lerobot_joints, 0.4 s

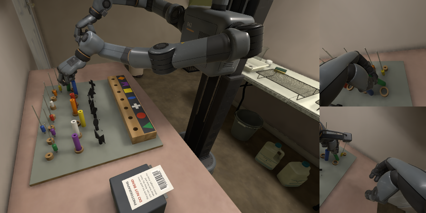R joints 27 96 -21 102 -98 59 -153, 559 -368 1021, 0 1 -100, 99 -10 0, 34, tips 16 21 123, 26 72 124, 6 73 125, -13 40 67. L joints 78 0 -77 53 36 -71 114, 681 -186 904, 16 -30 -94, -88 -48 0, 0, tips 18 -40 121, 24 -47 121, 6 -63 125, -13 -40 63. Torso joints 625. Base. Camera 621 606 1315, -40 -69 -60, -90 43 10
{"right_j1.pos": 27.3, "right_j2.pos": 95.6, "right_j3.pos": -21.3, "right_j4.pos": 101.5, "right_j5.pos": -98.0, "right_j6.pos": 59.4, "right_j7.pos": -152.8, "right_grip.pos": 36, "right_thumb_x.pos": 16.5, "right_thumb_y.pos": 21.5, "right_thumb_z.pos": 123.2, "right_index_x.pos": 25.8, "right_index_y.pos": 72.2, "right_index_z.pos": 124.4, "right_middle_x.pos": 5.6, "right_middle_y.pos": 72.7, "right_middle_z.pos": 124.7, "right_ring_x.pos": -13.1, "right_ring_y.pos": 40.1, "right_ring_z.pos": 66.7, "left_j1.pos": 78.4, "left_j2.pos": 0.1, "left_j3.pos": -77.2, "left_j4.pos": 53.5, "left_j5.pos": 36.1, "left_j6.pos": -71.3, "left_j7.pos": 114.4, "left_grip.pos": 0, "left_thumb_x.pos": 17.7, "left_thumb_y.pos": -40.4, "left_thumb_z.pos": 121.5, "left_index_x.pos": 23.5, "left_index_y.pos": -46.8, "left_index_z.pos": 121.0, "left_middle_x.pos": 5.6, "left_middle_y.pos": -62.6, "left_middle_z.pos": 125.4, "left_ring_x.pos": -13.2, "left_ring_y.pos": -40.4, "left_ring_z.pos": 63.1, "t1.pos": 624.9, "forward.pos": 0.0, "left.pos": 0.0, "turn_left.pos": 0.0}

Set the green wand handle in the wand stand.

{"right_j1.pos": 27.2, "right_j2.pos": 95.7, "right_j3.pos": -21.3, "right_j4.pos": 101.6, "right_j5.pos": -98.0, "right_j6.pos": 59.3, "right_j7.pos": -152.7, "right_grip.pos": 36, "right_thumb_x.pos": 16.6, "right_thumb_y.pos": 21.1, "right_thumb_z.pos": 123.3, "right_index_x.pos": 25.6, "right_index_y.pos": 72.5, "right_index_z.pos": 124.4, "right_middle_x.pos": 5.6, "right_middle_y.pos": 72.9, "right_middle_z.pos": 124.7, "right_ring_x.pos": -13.1, "right_ring_y.pos": 40.1, "right_ring_z.pos": 66.8, "left_j1.pos": 82.8, "left_j2.pos": 3.2, "left_j3.pos": -74.1, "left_j4.pos": 58.4, "left_j5.pos": 39.5, "left_j6.pos": -76.2, "left_j7.pos": 112.7, "left_grip.pos": 0, "left_thumb_x.pos": 20.4, "left_thumb_y.pos": -60.5, "left_thumb_z.pos": 112.5, "left_index_x.pos": 23.4, "left_index_y.pos": -41.1, "left_index_z.pos": 118.3, "left_middle_x.pos": 5.6, "left_middle_y.pos": -41.4, "left_middle_z.pos": 115.0, "left_ring_x.pos": -13.2, "left_ring_y.pos": -40.4, "left_ring_z.pos": 59.1, "t1.pos": 625.4, "forward.pos": 0.0, "left.pos": 0.0, "turn_left.pos": 0.0}
